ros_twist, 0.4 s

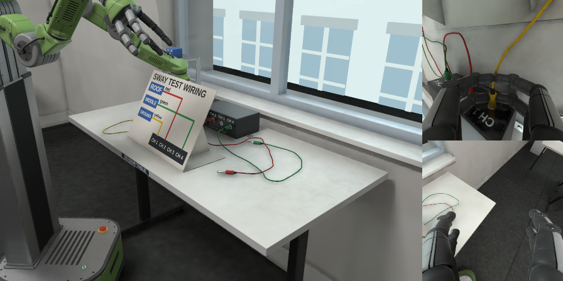R 537 -393 462, 65 -28 -71, -22 -96 17, 126, tips 18 -74 147, 18 74 147, -18 74 147, -18 -74 147. L 601 234 39, 38 -42 -82, -56 60 -57, 0, tips 18 8 131, 18 -5 131, -18 -11 129, -18 12 129. Base. Camera 721 -1329 609, -4 92 -39, 100 4 0

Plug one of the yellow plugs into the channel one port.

right_twist: {linear: {x: 0.001, y: 0.000, z: 0.000}, angular: {x: 0.00, y: 0.00, z: 0.00}}
right_gripper: {position: 0.126}
right_thumb: {thumb_x: 0.000, thumb_y: 0.000, thumb_z: 0.000}
right_index: {index_x: 0.000, index_y: 0.000, index_z: 0.000}
right_middle: {middle_x: 0.000, middle_y: 0.000, middle_z: 0.000}
right_ring: {ring_x: 0.000, ring_y: 0.000, ring_z: 0.000}
left_twist: {linear: {x: -0.013, y: -0.011, z: -0.005}, angular: {x: 0.00, y: 0.00, z: 0.00}}
left_gripper: {position: 0.000}
left_thumb: {thumb_x: 0.000, thumb_y: 0.000, thumb_z: 0.000}
left_index: {index_x: 0.000, index_y: 0.000, index_z: 0.000}
left_middle: {middle_x: 0.000, middle_y: 0.000, middle_z: 0.000}
left_ring: {ring_x: 0.000, ring_y: 0.000, ring_z: 0.000}
cmd_vel: {linear: {x: 0.000, y: 0.000}, angular: {z: 0.000}}
